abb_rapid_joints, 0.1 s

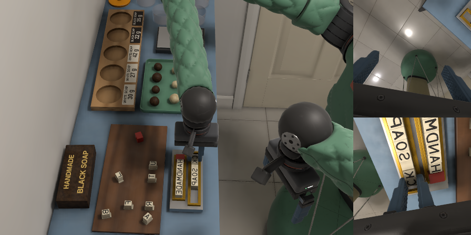R joints 113 33 -110 116 -76 76 11, 659 -43 40, 0 0 -100, 92 -40 0, 17. L joints 125 56 -99 121 -63 98 -115, 595 242 250, 0 0 -100, 0 -100 0, 110. Torso joints 492. Camera 974 611 1038, -24 -61 -76, -93 36 1
T_ROB_R: MoveAbsJ [113.2,33.5,-109.9,115.9,-75.6,75.9,10.7], vmax, fine, tool0;
T_ROB_R: g_MoveTo 16.9;
T_ROB_L: MoveAbsJ [125.1,56.1,-98.6,120.5,-63.1,97.9,-115.2], vmax, fine, tool0;
T_ROB_L: g_MoveTo 110.0;
Set_torso [491.9];

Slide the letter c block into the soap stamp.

T_ROB_R: MoveAbsJ [113.6,33.3,-110.5,115.8,-75.3,75.3,10.5], vmax, fine, tool0;
T_ROB_R: g_MoveTo 27.9;
T_ROB_L: MoveAbsJ [125.1,56.1,-98.6,120.6,-63.2,97.8,-115.1], vmax, fine, tool0;
Set_torso [492.8];
